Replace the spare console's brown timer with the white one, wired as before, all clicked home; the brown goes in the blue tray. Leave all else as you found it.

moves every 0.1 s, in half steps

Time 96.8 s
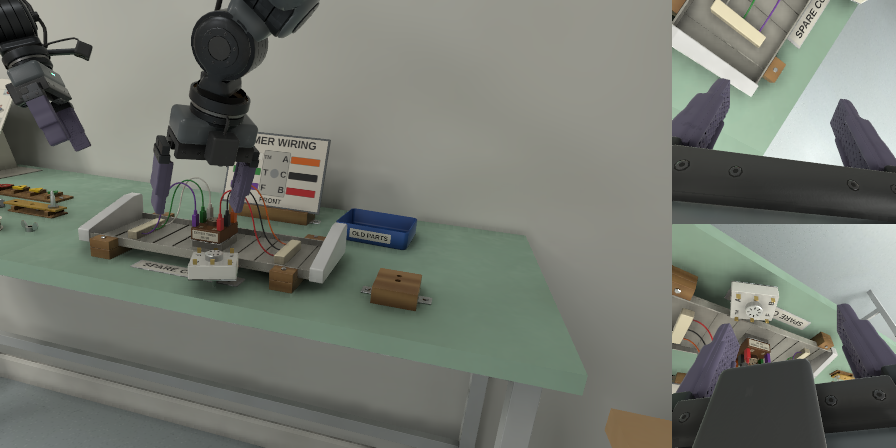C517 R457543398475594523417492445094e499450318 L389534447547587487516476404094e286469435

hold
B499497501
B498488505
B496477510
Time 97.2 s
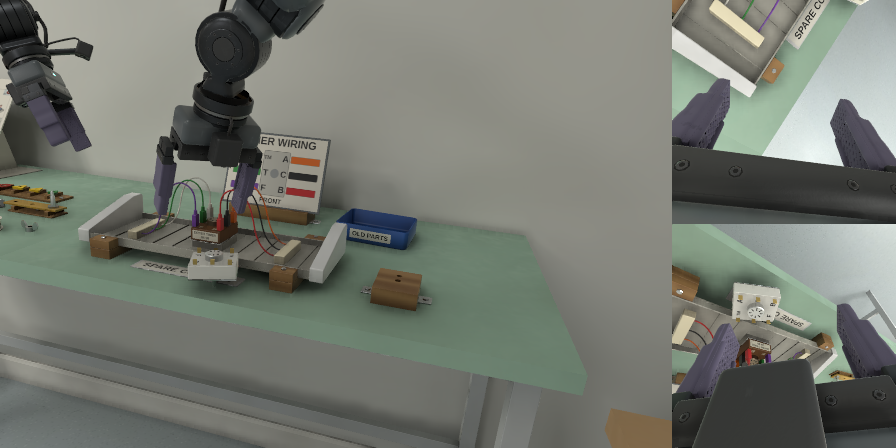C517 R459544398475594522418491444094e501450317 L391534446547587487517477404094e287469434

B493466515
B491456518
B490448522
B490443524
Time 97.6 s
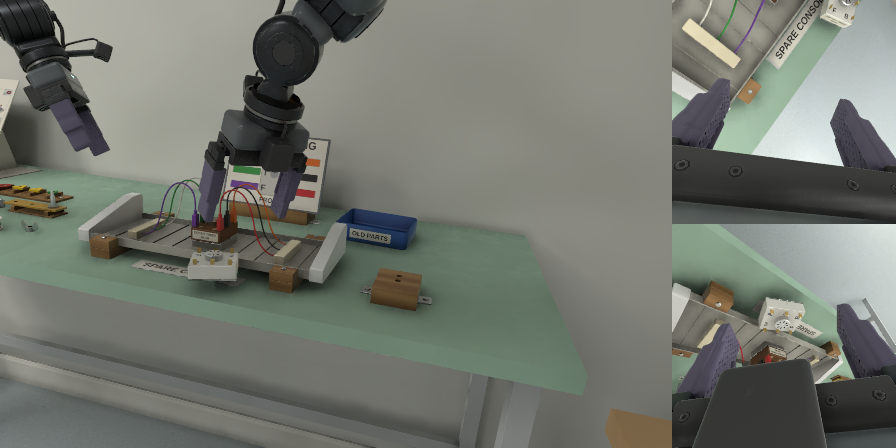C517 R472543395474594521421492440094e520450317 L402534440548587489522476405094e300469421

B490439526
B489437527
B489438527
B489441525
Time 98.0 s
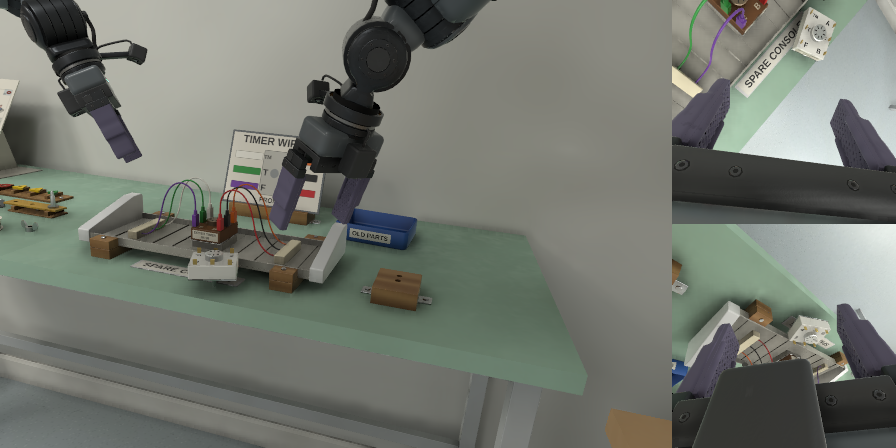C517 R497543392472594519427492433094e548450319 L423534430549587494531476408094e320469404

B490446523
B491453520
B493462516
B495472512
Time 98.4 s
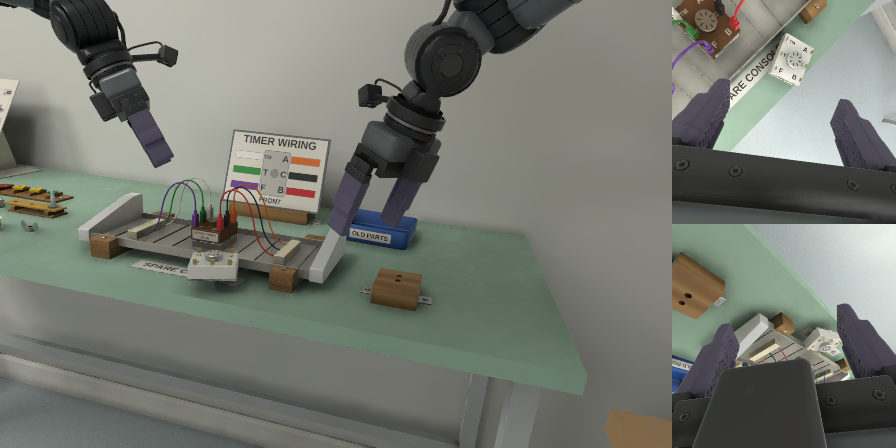C517 R513543391471594517431492429094e570450321 L437534425549587497536476410094e337469392

B497482508
hold
hold
hold
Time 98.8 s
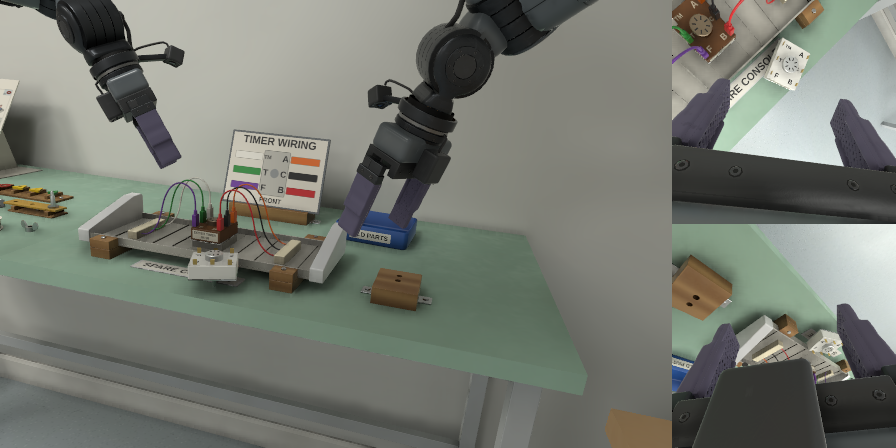C517 R515543391471594517431491428094e575450322 L438534424549587497537477410094e341469390

hold
hold
hold
hold
R501498504498506500490 L507500505500494502493
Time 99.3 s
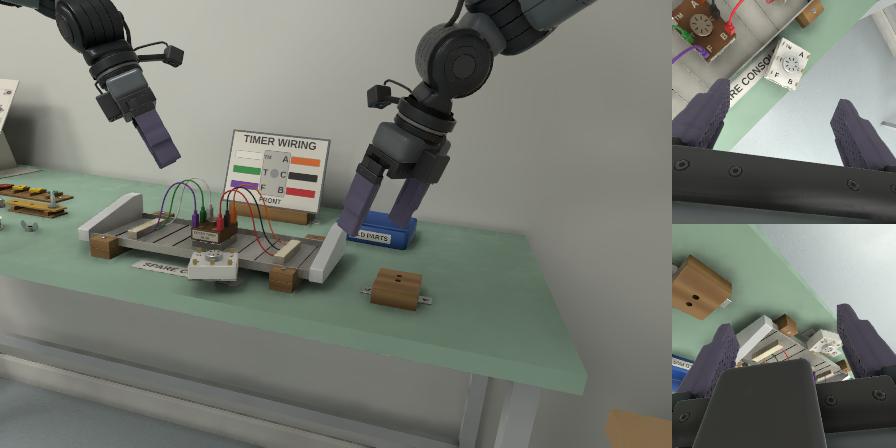C517 R515543391471594517431492428094e574450322 L439534424549587497537476410094e341469390

R499496508496514503500 L518500512499486506500
R498492516495528505500 L534500524497474510500
R497488523491542505500 L547502534496460515500
R496482531487556508500 L558504542493446521500
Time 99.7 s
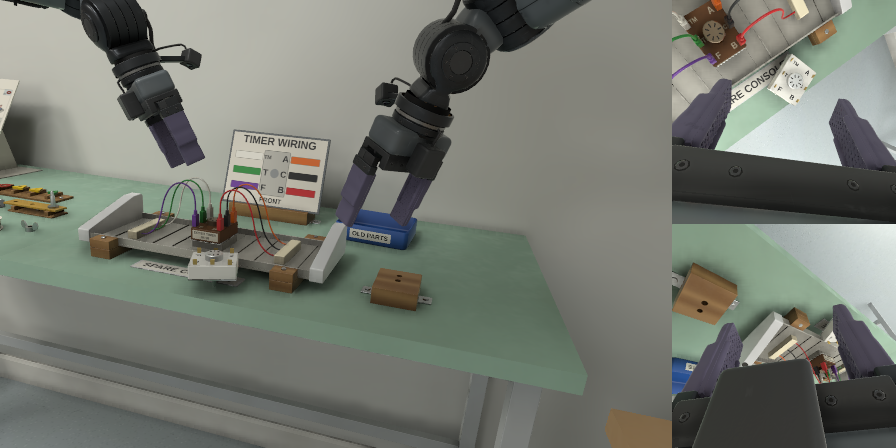C517 R515542394472594518418486445084e573452322 L446534429542591505556478420087e350470394

R495478539485566510500 L564504542492436527500
R496478543486572512500 L558502522488432528500
R494478543486576514500e479536507 L542502498484428527500e608470539
R492478544488576518500e476534501 L518504471481428525500e583454545
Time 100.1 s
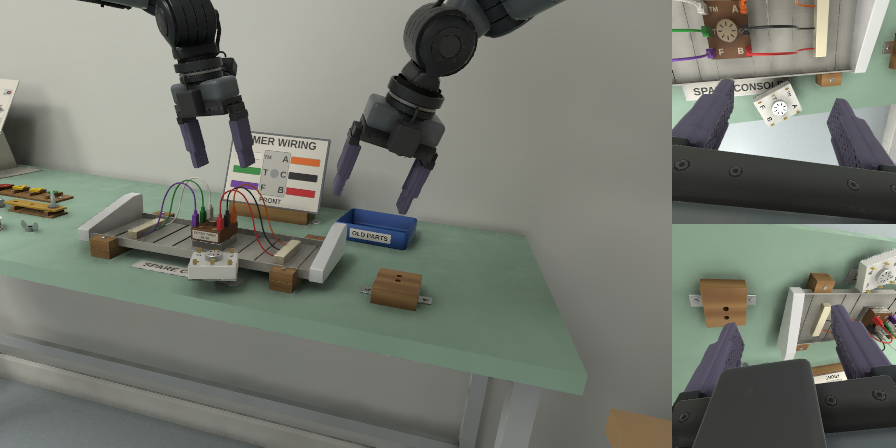C517 R514537402474594522404476489084e569459325 L457535434522597511588485454087e375468402

R494476545493576519500e478530499 L500504454481432521500e558446542
R494476545495576521500e477530495 L493506447482442517500e540444539
R492476546497576521500 L492504455486454514500e529448532
R494476547499576520500 L492502469489468510500e519464520
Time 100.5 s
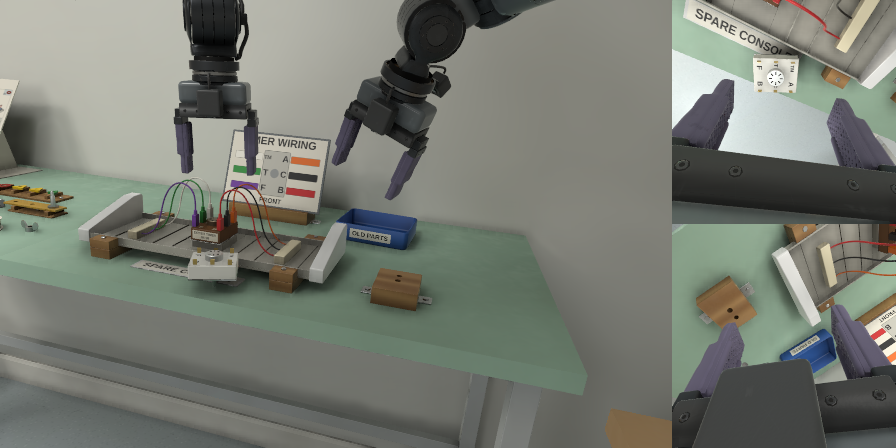C517 R512532414476591533423461551084e564466325 L457536424502600503600498504087e385456411

R496476545501576520500 L495500480493480505500e512480511
R496476545505578520500 L499500490496490503500
R498476547509578519500 L499500496
R498476545510574517500
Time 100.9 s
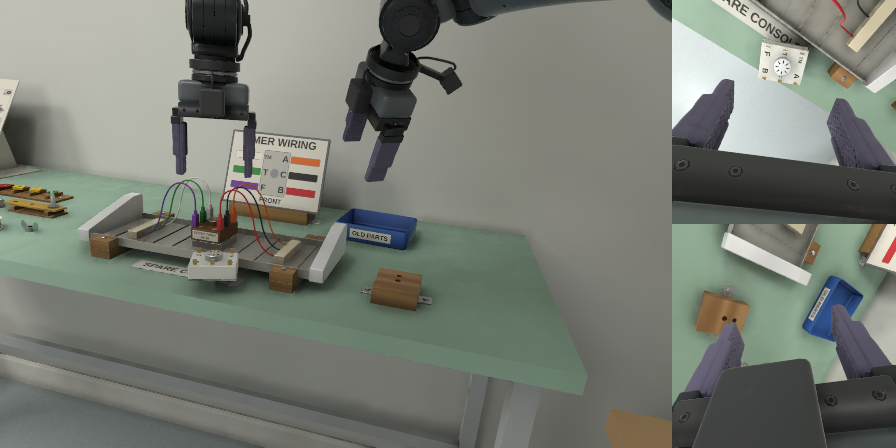C517 R512526424487587548471450582084e556474323 L457536421500600500599500514087e387453412

R500476542512570514500
R501480536512560512500
R500484526509546509500
R501488518507532505500
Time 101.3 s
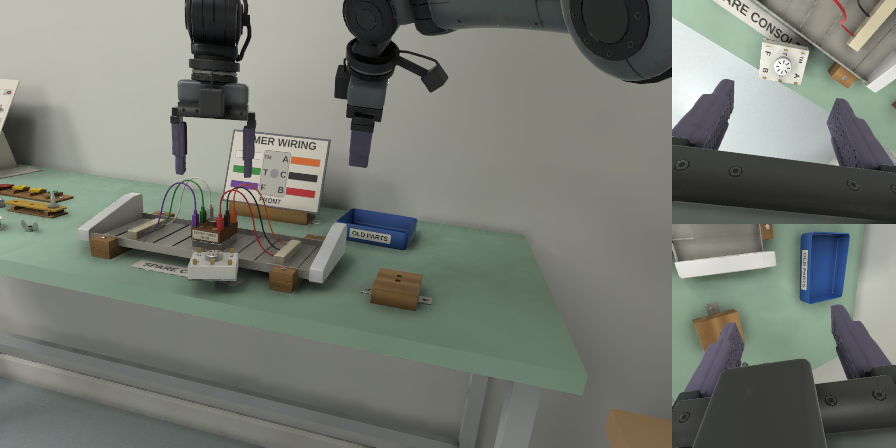C517 R512522432503582557515443581084e546481322 L456536421500600500599500514087e387453412

R501494510505518503500e494502499
R501496504502508502500
hold
hold
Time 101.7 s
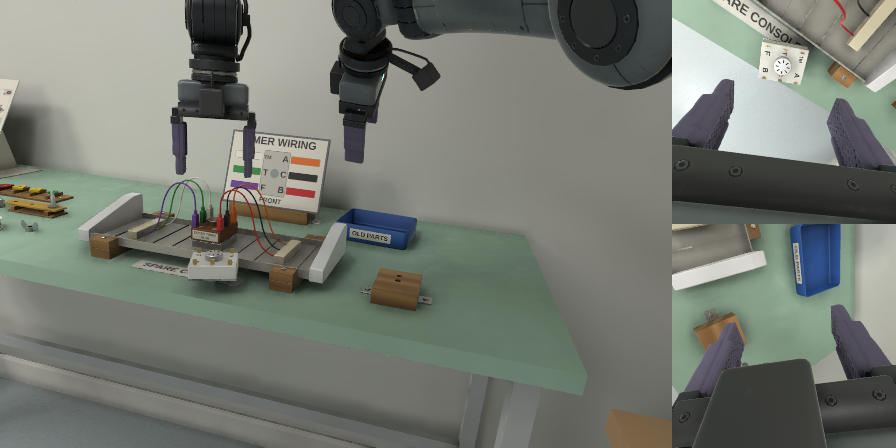C517 R511521433507581558523442578084e545482321 L457536421500600500599500514087e387453412

R502500502
L500502500
R500510500e502508500 L500510500e500510500
R500526500e502524500 L500526500e500524500
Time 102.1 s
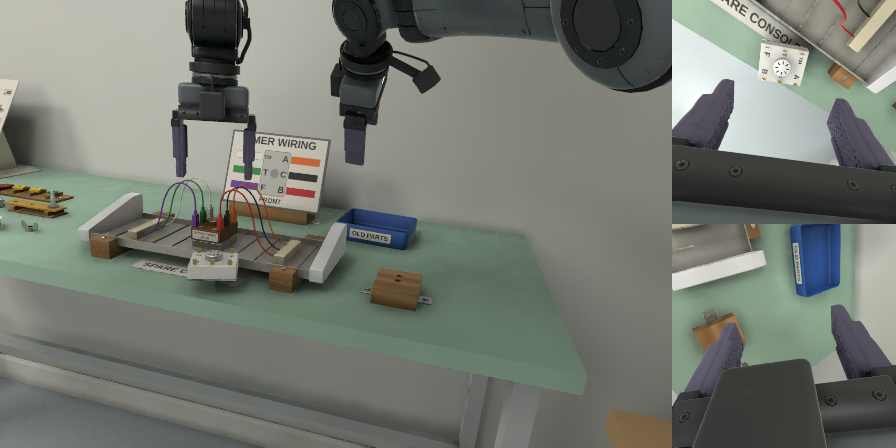C517 R512523433507581558523442578084e545483321 L457538421500600500599500514087e387454412

R500542498e506534499 L500540498e500538500
R500550498e510534501 L500548500e500544498
R500548500e506536501 L500546500e500542498
R500542500e502538500 L500542500e500540500
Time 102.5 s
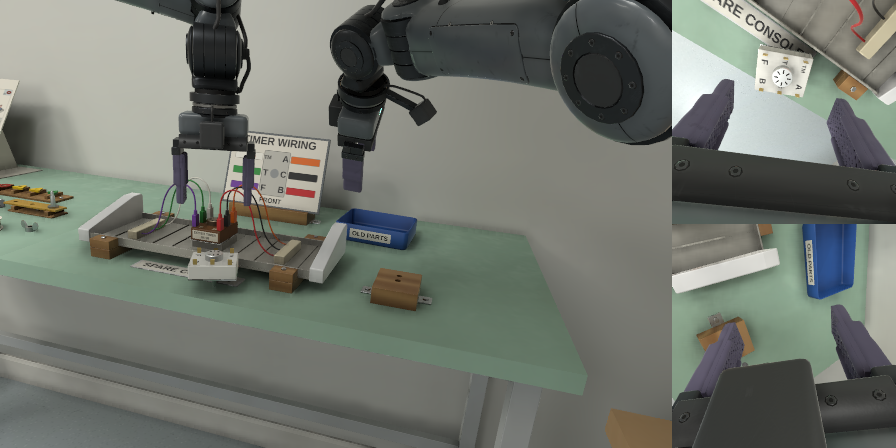C517 R512533433507581558523442578084e547490322 L457548421500600500599500514087e387463411

R498536500e498540500 L500538500e500538500
R500526500e490546499 L500528500e498534502
Re488532500 Le498520502
hold
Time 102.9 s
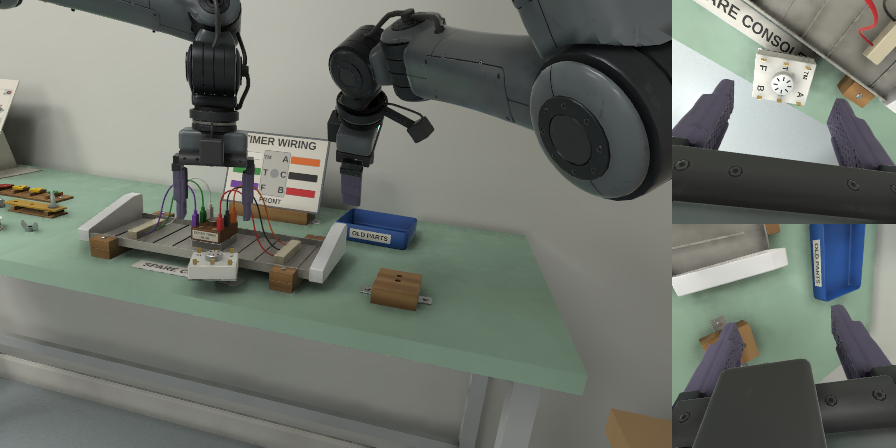C517 R512537433507581558523442578084e545499321 L456553421500600500599500514087e387470412

R500500502
hold
hold
L502508498
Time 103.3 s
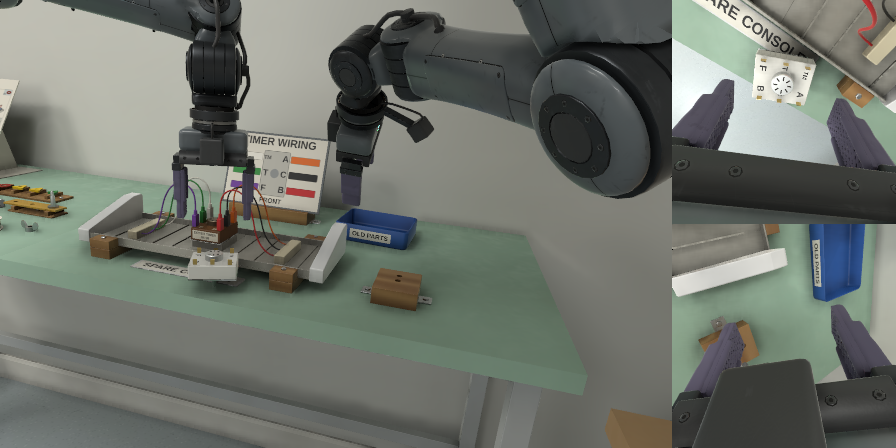C517 R512538433507581558523442578084e545499322 L457553421500600500599500514087e387470412

L501518494e502496502
L501534490e503494504
L501546490e506498501
L501550492e508502497
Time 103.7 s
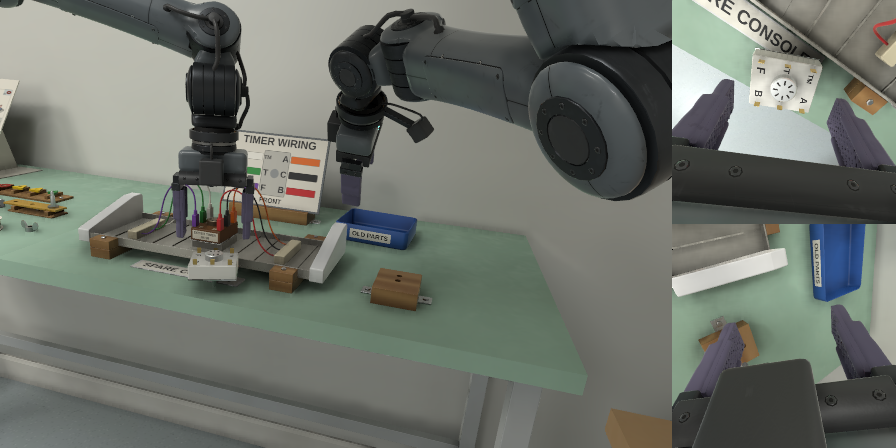C517 R512538433507581558523442578084e545499322 L457561419500600500599500514087e388470412

L499550496e507508493
L500550498
L500548498
L502536500500500498500
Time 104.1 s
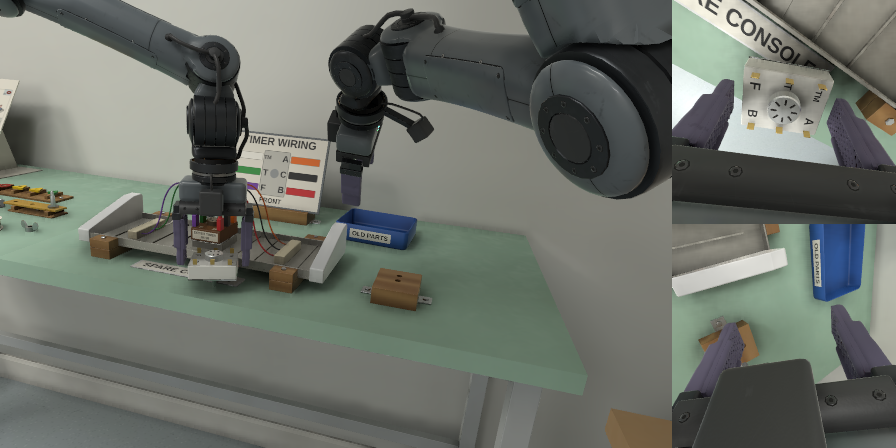C517 R512538433507581558523442578084e545499322 L457572418500600500599500514087e390473410

L500522500
L498510500
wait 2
L500500500
L500500500500500500460
L500500500500500500460
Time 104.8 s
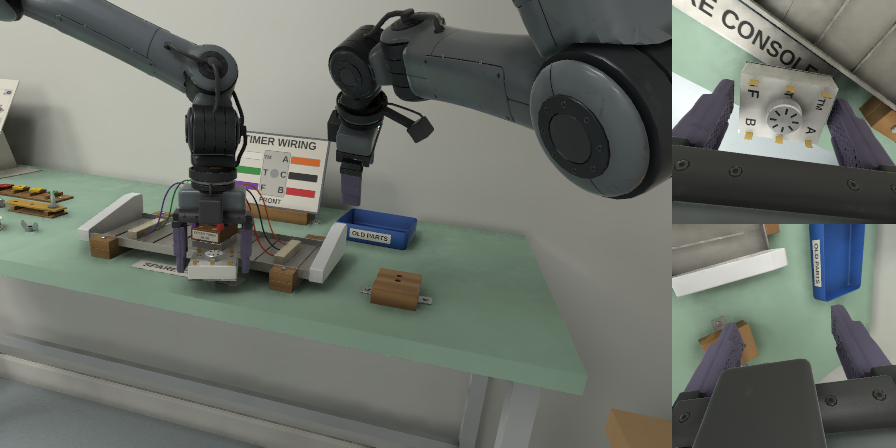C517 R512538433507581558523442578084e545499322 L457574419500600500599500514087e390474409

L500500500500500500460
hold
L500500500500500500460
L500500500500500500460
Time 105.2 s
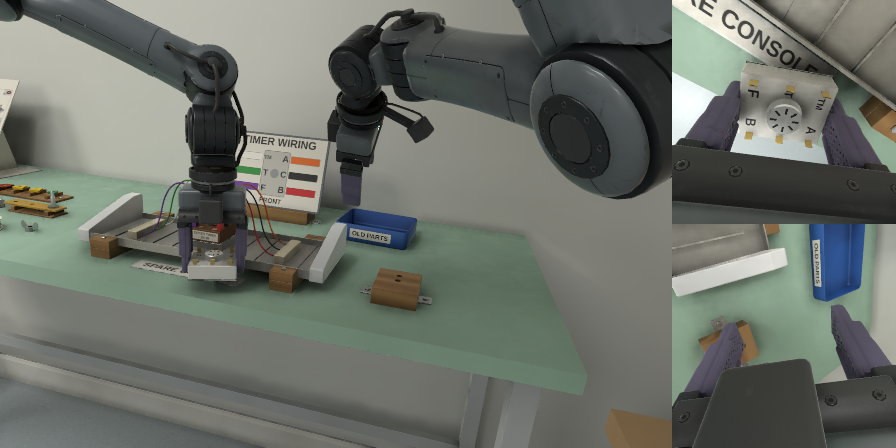C517 R512538433507581558523442578084e545499322 L457574419500600500599500514071e390474409

L500498500500500500490
L500490500498500500490
L500480502500500500490
L500468502
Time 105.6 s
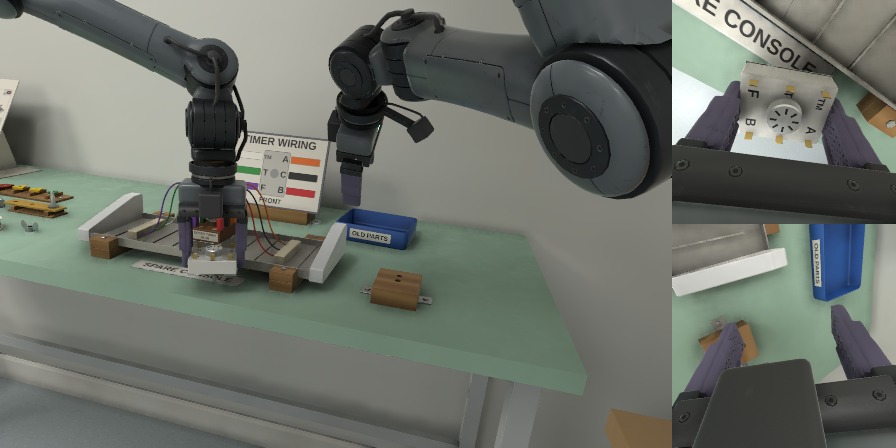C517 R512538433507581558523442578084e545499322 L457571419500600500599500514071e390473409

L500464500
Re476512487 L500474500
Re450524477
Re442528476
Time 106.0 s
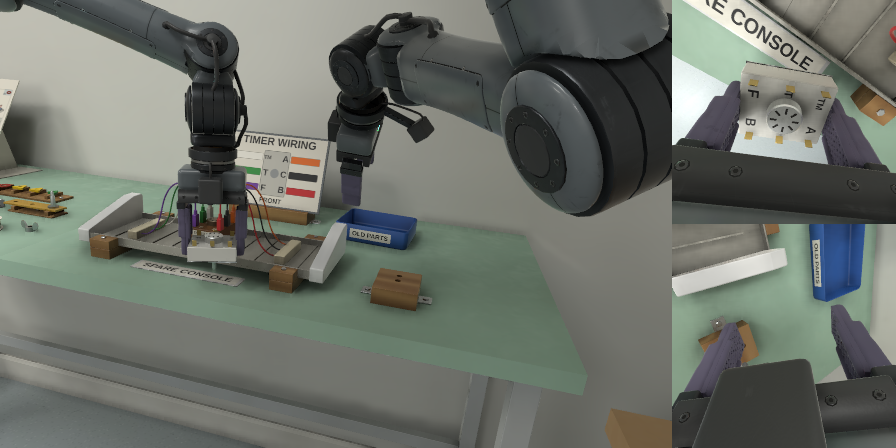C517 R512538433507581558523442578084e540501319 L456567419500600500599500514071e389471411

Re443524480
Re445520481
R498500500e449516485 L502496502
R490500503498500500500e464514501 L500478500
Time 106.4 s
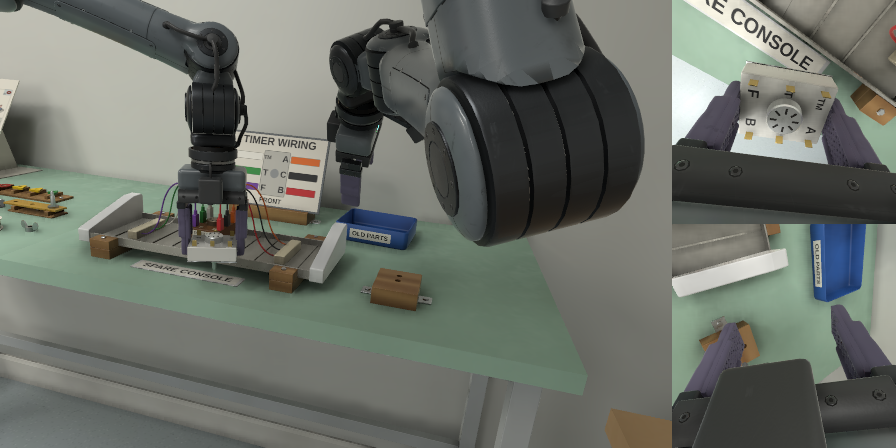C517 R511538433506581558523442579084e527506315 L457566419500600500599500514071e389471411

R479500507494500501500e478512519 L500456502e497470519
R462502515488500502500e473516538 L497436506502498500500e492440531
R442504520484500502500e459520556 L490424514503492495500e481420539
R421506525478502501500e445522572 L468428535514480486500e436428535
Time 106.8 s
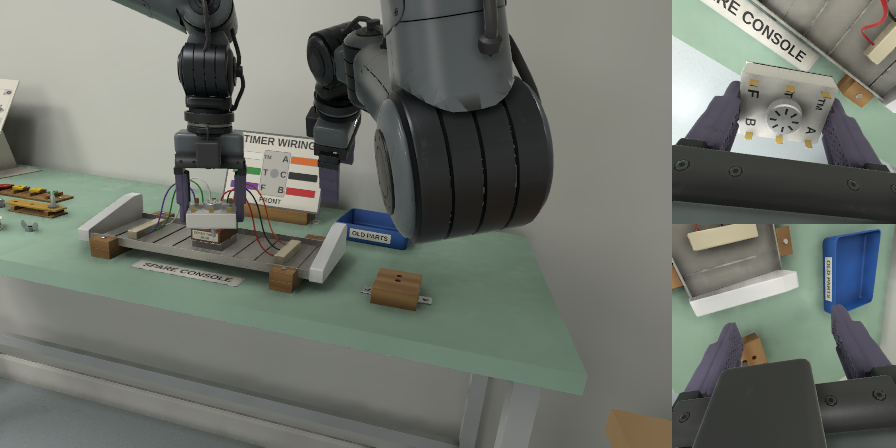C517 R501539437506587549524451584084e520510323 L455552421504600503598496518071e386460417

R409508529474502502500e437520584 L447440556525466476500e390456519
R403508530474500504500e432510588 L431450570532456469500
R405506529474500504500e431502586 L426456579536452467500
R407504529472500504500e431496584 L421462582528448472500
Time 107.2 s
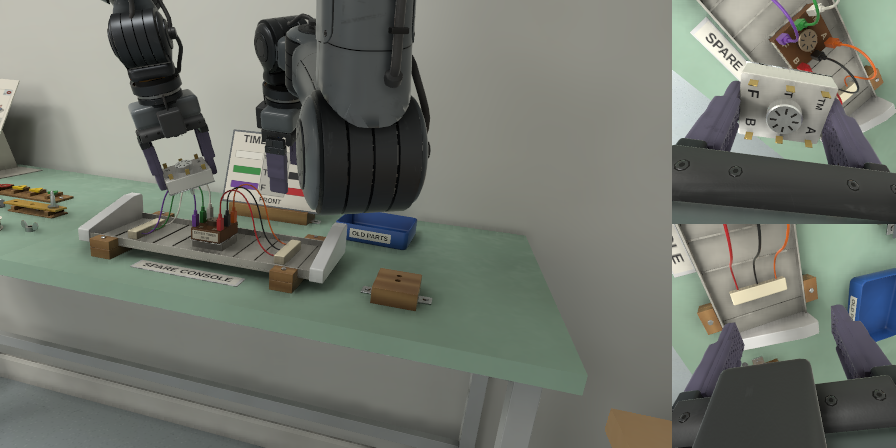C517 R480540443504595531525469592084e505512342 L440541437520593531583467546071e358453418

R405504529472500504500e431488582 L412470579515446478500
R407504529474500504500e432480580 L410478577498446488500
R409506529474500504500e434474576 L409486573481448497500
R415512528476500501500e441470571 L411496569464448505500
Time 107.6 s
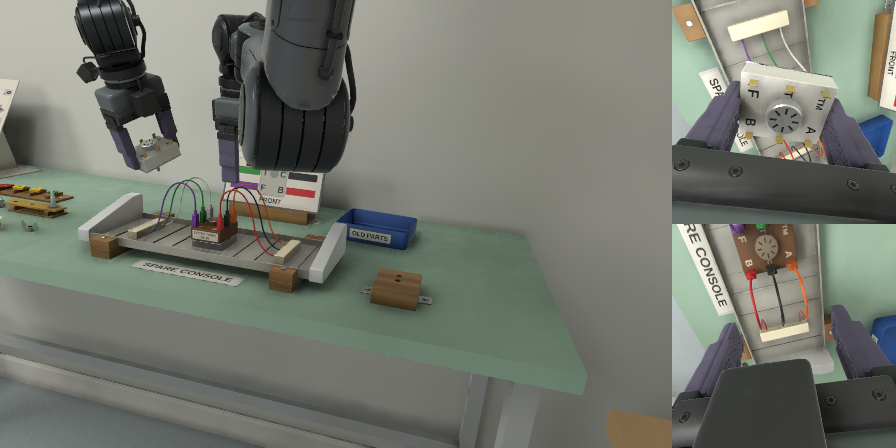C517 R459542450501599510525490596084e490508360 L420537454512594532555466577071e342450413

R423520525480500503500 L412500563455450508500
R448532517486500502500 L428500548455458508500
R469546508490500501500 L442500536463466507500e544470524
R486554502 L463500523477478505500e537468521
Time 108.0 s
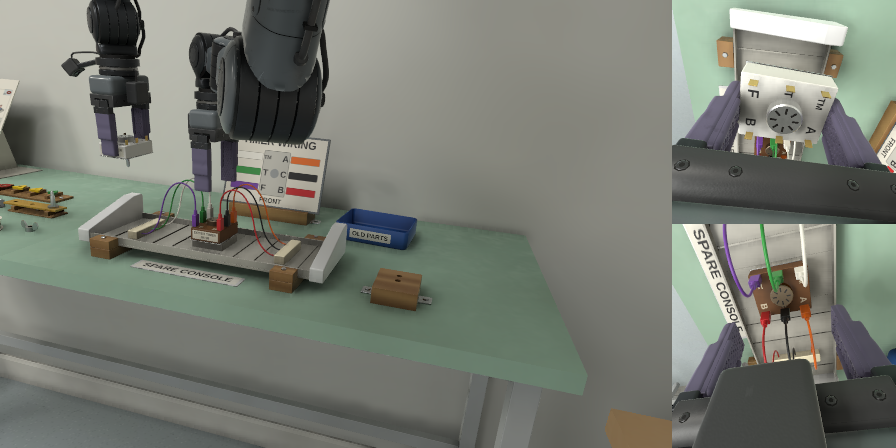C517 R449550453500600500525500597084e483503370 L405537464501600504529496596071e349445417

R494556501 L478498515486488504500e524480511
R500558500 L491500505494494501500
R502558500 L496500501498498500500
R500556500 L500498500
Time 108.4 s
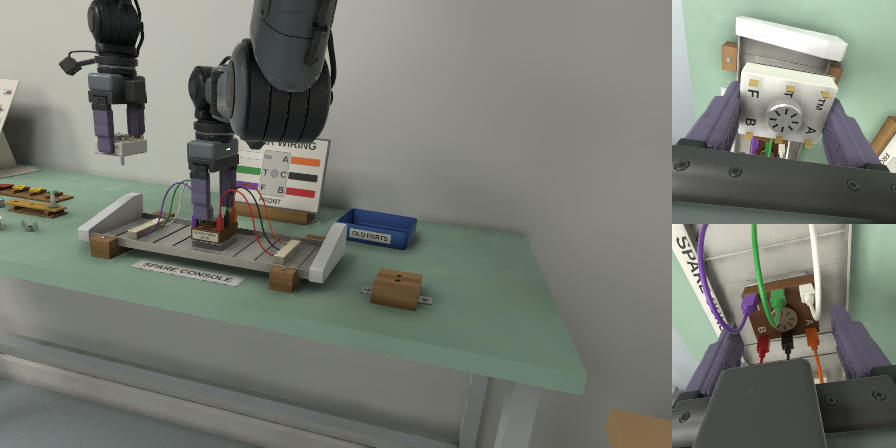C517 R448561453500600500525500597084e485503371 L402537465500600499525501597071e352443419

R500554502
R502542502
R500528500
hold
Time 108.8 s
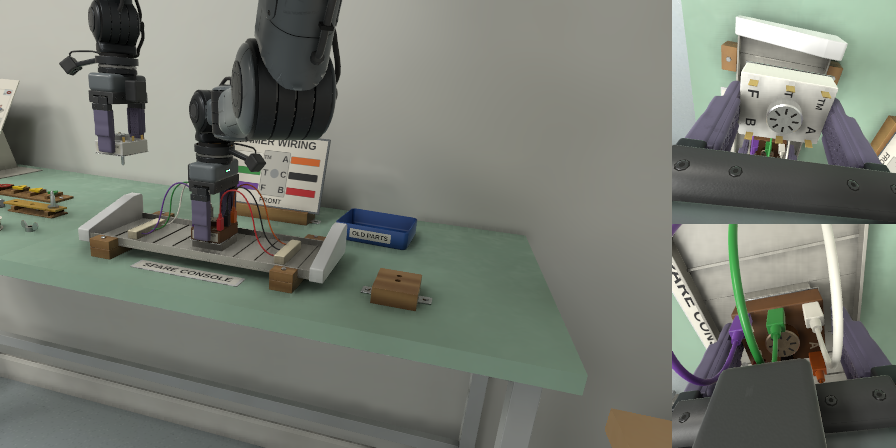C517 R448571453500600500525500597084e486503373 L403537465500600499525501597071e353443419

R500504500
hold
hold
R500498500500500500460
R500500500500500500460
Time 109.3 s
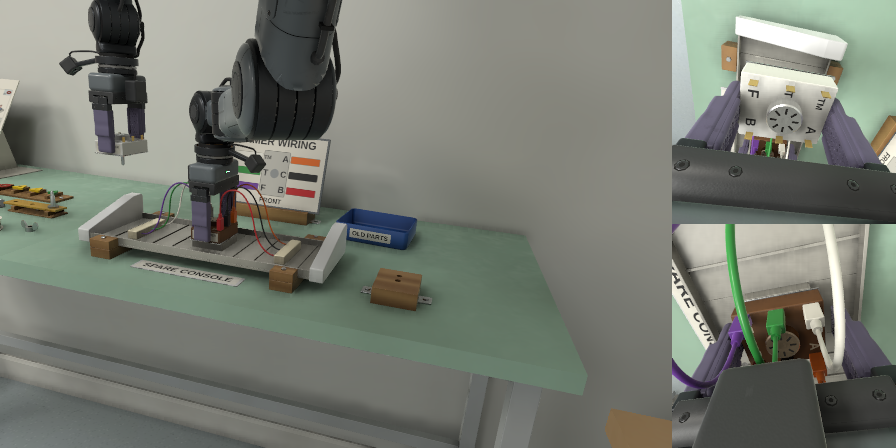C517 R448571453500600500525500597084e486503373 L403537465500600499525501597071e353443419

R500500500500500500460
R500500500500500500460
R501500504500500500490
R501500504500500500490
R501498504500500500490
R501490504
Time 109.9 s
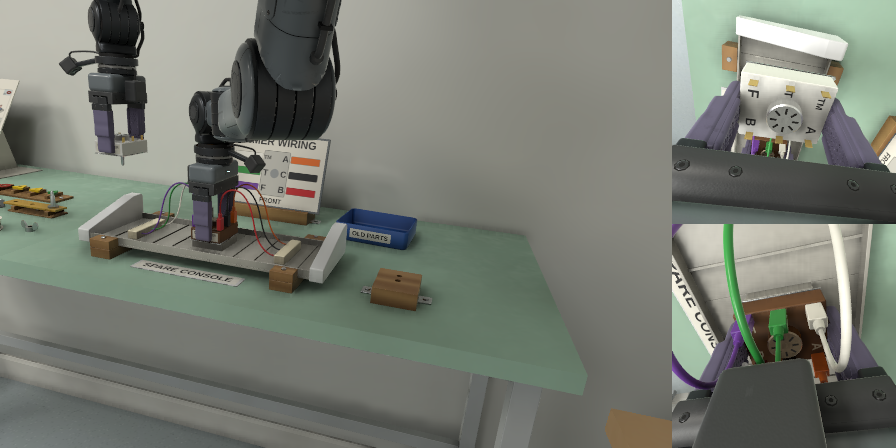C517 R448571453500600500525500597071e486503373 L403537465500600499525501597071e353443419

R501480504
R501466504
R500452502
R500450500
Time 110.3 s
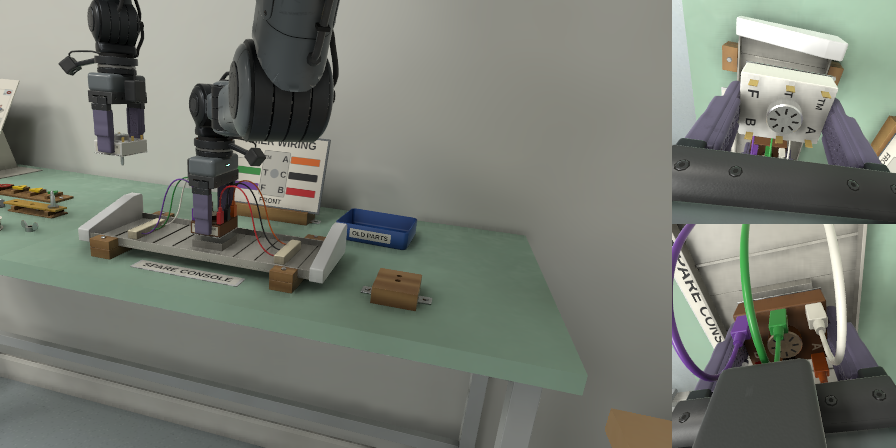C517 R448567453500600500525500597071e486503372 L403537465500600499525501597071e353443419

R497462490 L500500502
R492484469
R487498449
R484504440
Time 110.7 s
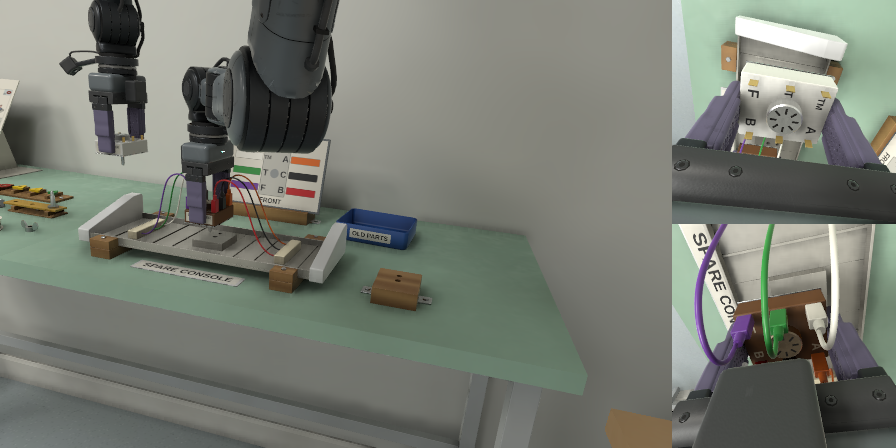C517 R447562447500600500525500597071e485506365 L403537465500600499525501597071e353443419

R483504438 L502498500
R484504440500502500500 L510498499
R484506444502502500500 L523500495
R487514453510500497500 L545500488e530490510
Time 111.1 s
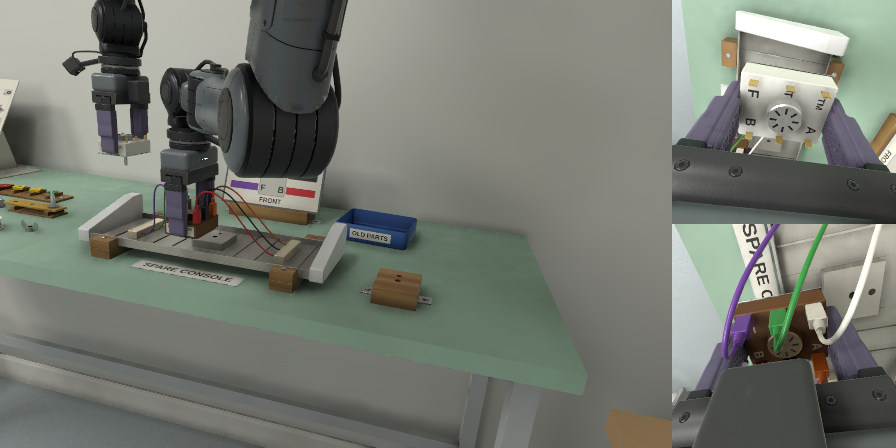C517 R443563433500600501526499596071e488510355 L405537464500600499525501597071e354443419

R491520465518500496500 L566498483e544484514
R494524475523500495500 L586498480
R495526478525500494500 L593500475
R494522483522498495500 L599498474502502500500
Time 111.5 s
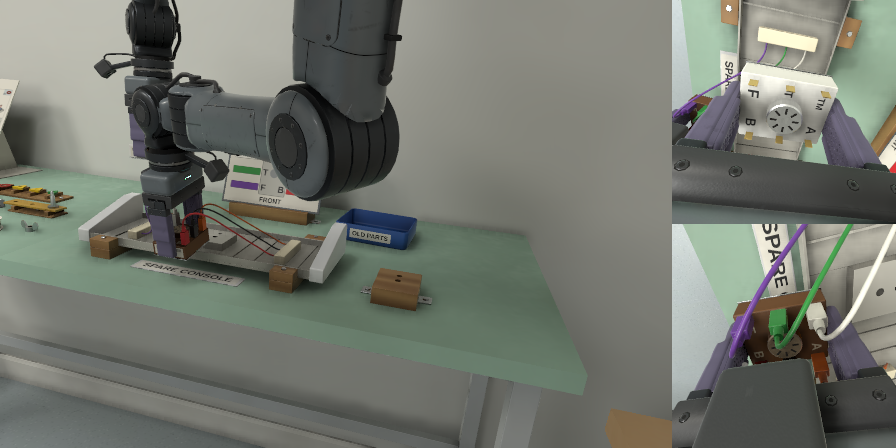C517 R441569427505598517526482595071e502511353 L423537460500600499525501597071e366442422

R496516488516498496500 L599500474
R497508494510500499500 L593506475
R500502498 L585516476
R500498498500500500500 L562534483
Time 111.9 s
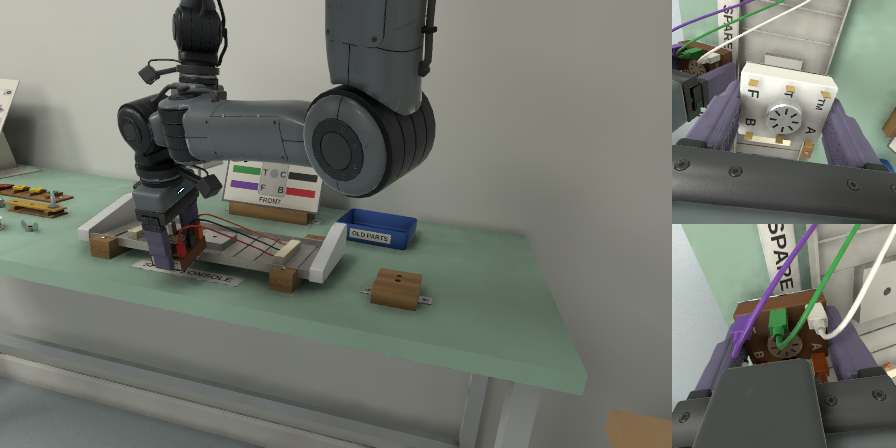C517 R441571425506597525525474593071e508510355 L444539454500600500526500597071e383445422

L535552491
L514562496
R498498500 L504566497
L502566500
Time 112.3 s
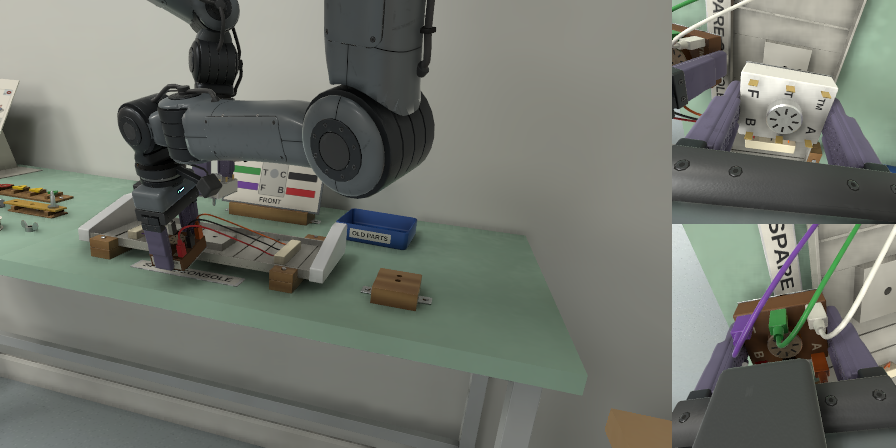C517 R441571425507597525525474593071e508510355 L449552453500600500526500597071e391453419

L500560500
L500546500
L498530500
L500512500
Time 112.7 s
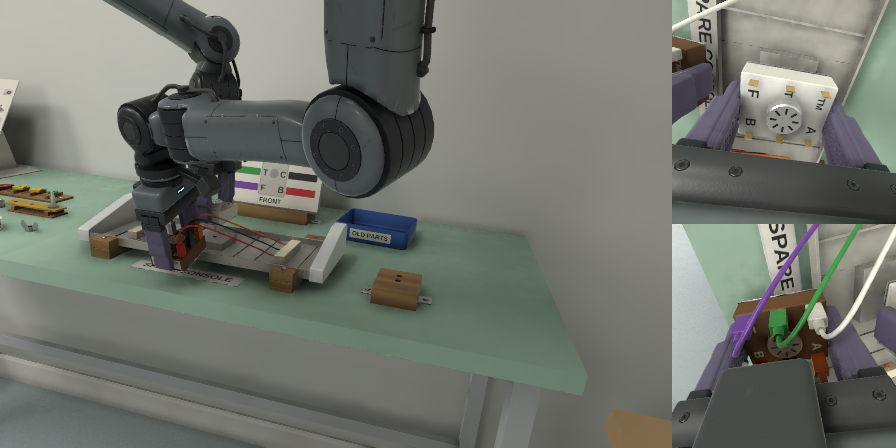C517 R441571425507597525525474593071e508510355 L449563453500600500526500597071e395459416

L500502500
hold
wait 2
L500504500
L500508500
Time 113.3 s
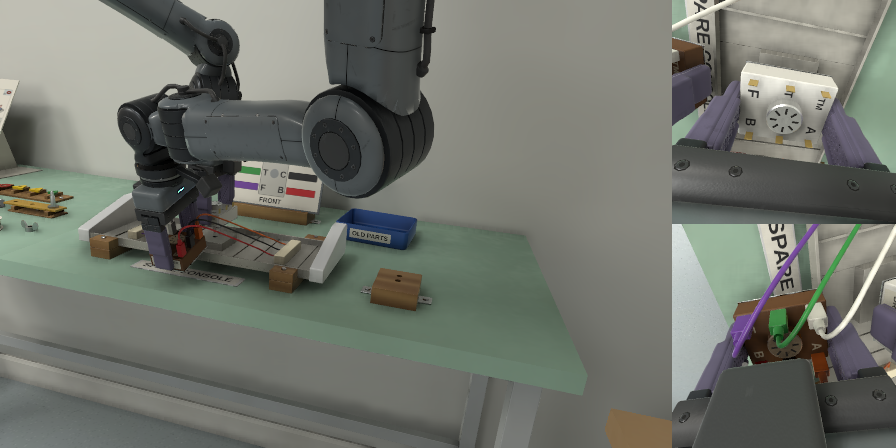C517 R441571425507597525525474593071e508510355 L449564453500600500526500597071e396459415

L500510500
L500510500
L500510500
L498510500
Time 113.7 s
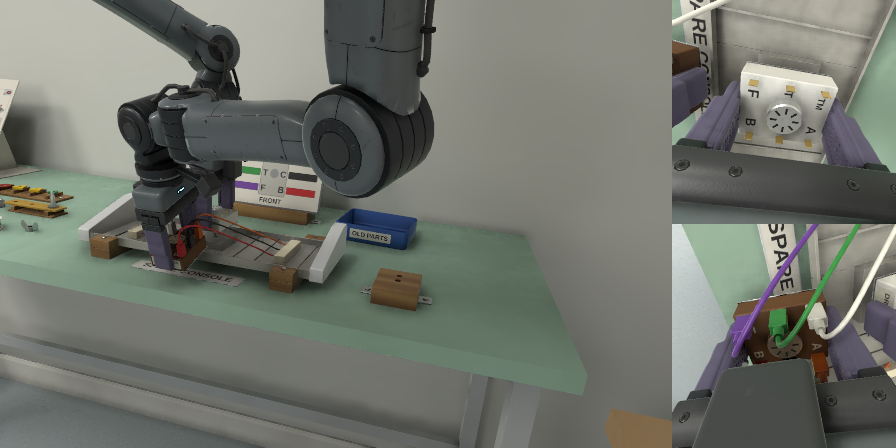C517 R441571425507597525525474593071e508510355 L449566453500600500526500597071e397461415

L498512500
L498512500
L498510500
L498512500
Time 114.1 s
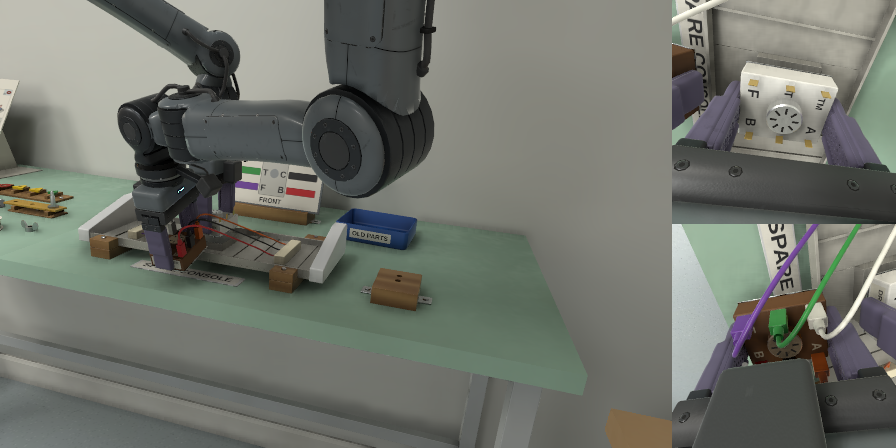C517 R441571425507597525525474593071e508510355 L449568453500600500526500597071e398462414

L498514498
L498516498
L498516498
L498516498
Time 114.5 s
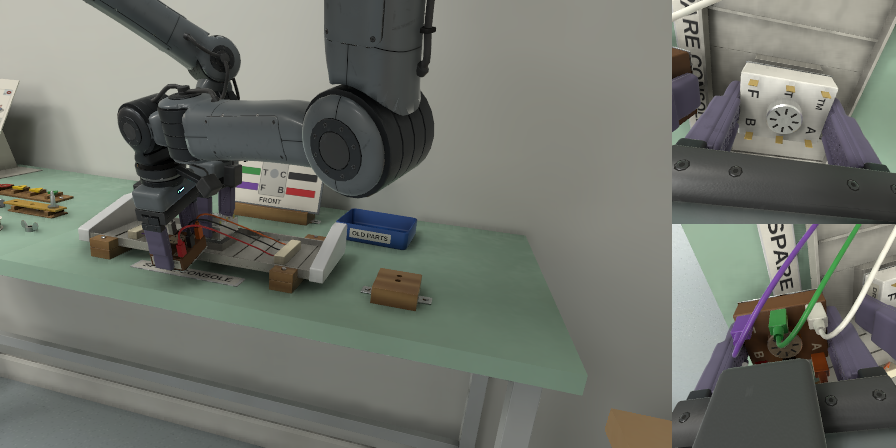C517 R441571425507597525525474593071e508510355 L449569453500600500526500597071e399463413

L497516496
L497518496
L497520494
L497524494
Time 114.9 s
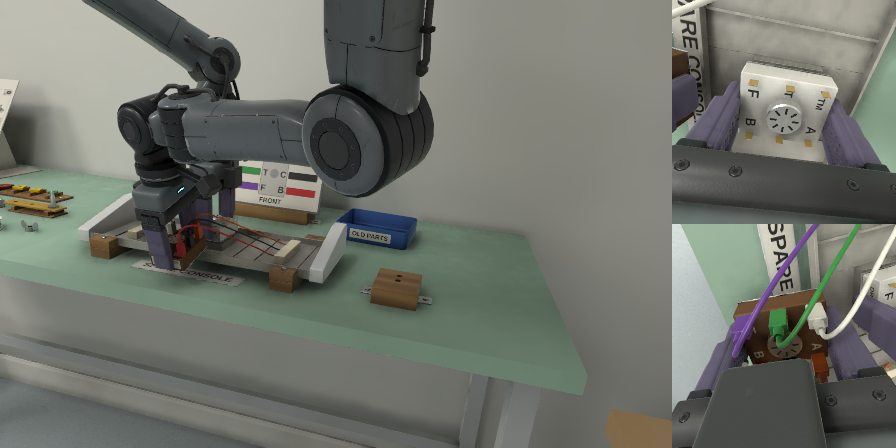C517 R441571425507597525525474593071e508510355 L449570453500600501526499597071e399463413

L497526494
L497522494
hold
hold
L497512496
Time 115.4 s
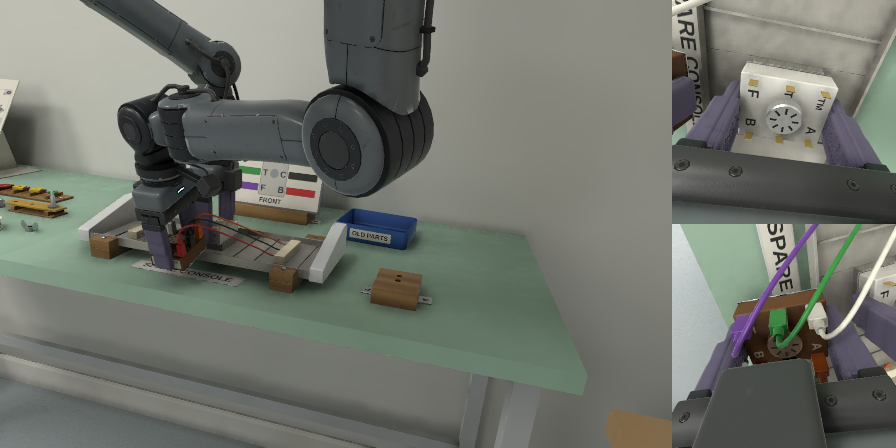C517 R441571425507597525525474593071e508510355 L449571453500600500526500597071e400464412

L500502500500500500510
L500500500500500500508
hold
hold
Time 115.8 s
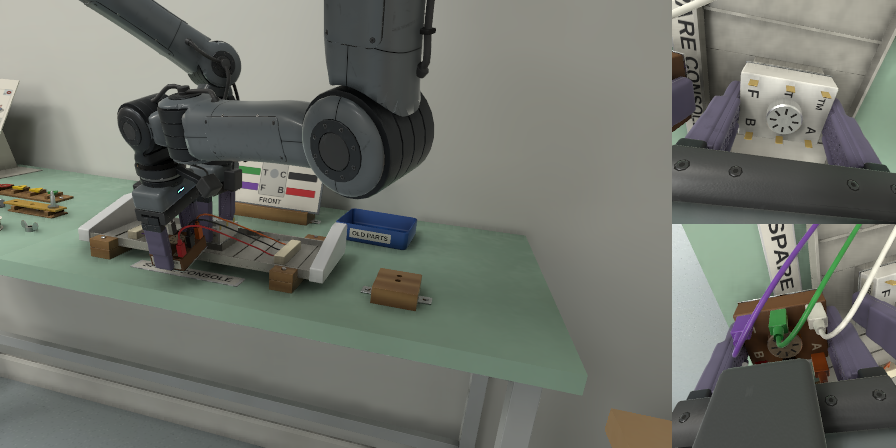C517 R441571425507597525525474593071e508510355 L449571453500600500526500597071e400464412

hold
hold
L500498500
L500488500
L500474500
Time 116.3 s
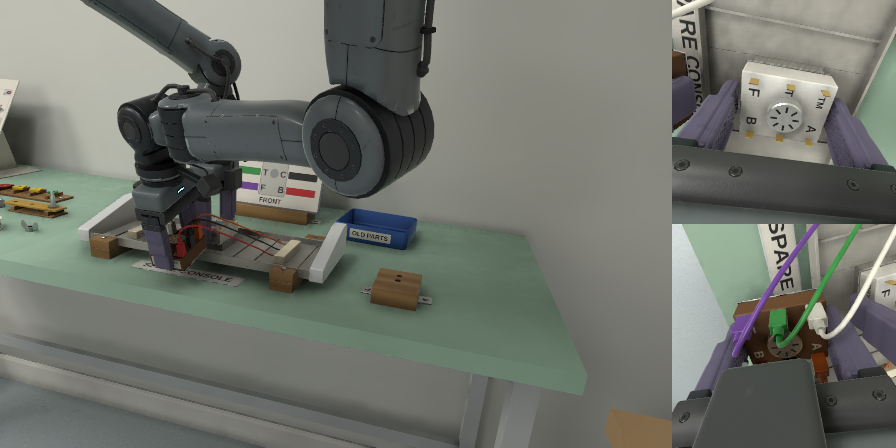C517 R441571425507597525525474593071e508510355 L449570453500600500526500597079e400463413

L500454500
L498436500
L494426503
L484426504500500500495
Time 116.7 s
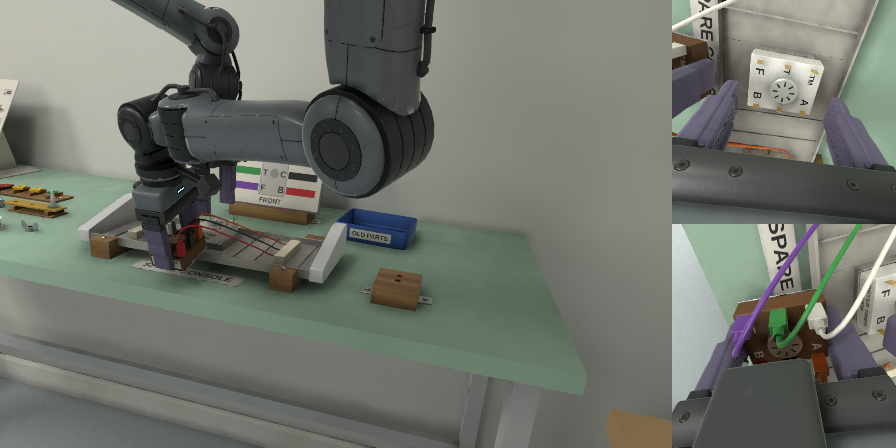C517 R441571425507597525525474593071e508510355 L448557453500600501526499597079e392456417

L455442508
L423462513e426472518
R498496502494500501500 L397478516e411474512
R501494506486500504500 L388488520498502500500
